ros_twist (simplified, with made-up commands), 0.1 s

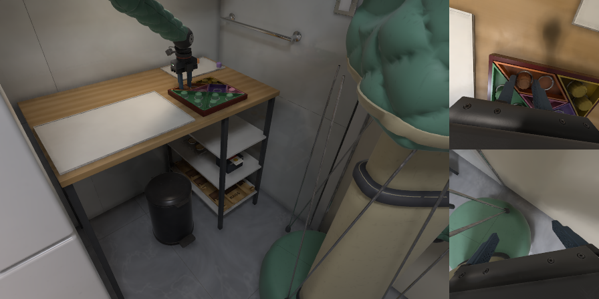R 23 -272 448, 40 -1 -92, -4 -100 -1, 110. L 537 636 889, 0 0 -100, 65 -76 0, 34. Base. Camera -589 511 1405, 79 -5 -62, -3 -100 4

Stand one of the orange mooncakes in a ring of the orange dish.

right_twist: {linear: {x: 0.000, y: 0.000, z: 0.000}, angular: {x: 0.00, y: 0.00, z: 0.00}}
right_gripper: {position: 0.110}
left_twist: {linear: {x: 0.000, y: 0.000, z: 0.000}, angular: {x: 0.00, y: 0.00, z: 0.00}}
left_gripper: {position: 0.040}
cmd_vel: {linear: {x: 0.000, y: 0.000}, angular: {z: 0.00}}
